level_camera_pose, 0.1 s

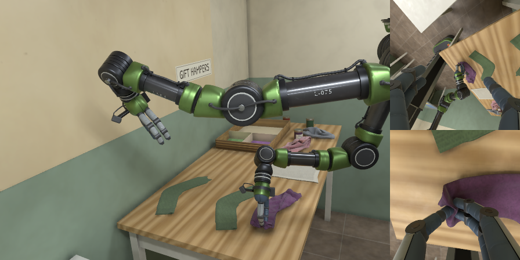R 194 678 1001, -3 99 -10, 34 10 93, 0, tips 0 -10 145, 12 5 147, -12 5 147. L -135 283 889, 47 88 -2, -36 21 91, 100, tips 0 59 145, 12 -58 147, -12 -58 147. Base. Camera 1500, -2 29 96, 100 8 0
R549670500497599490534510593000t500500500i500500500m500500500 L466571472547588498464521591100t500500500i500500500m500500500 B500500500

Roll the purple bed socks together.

R549668502489595471533531589000t500525487i500482491m500479489
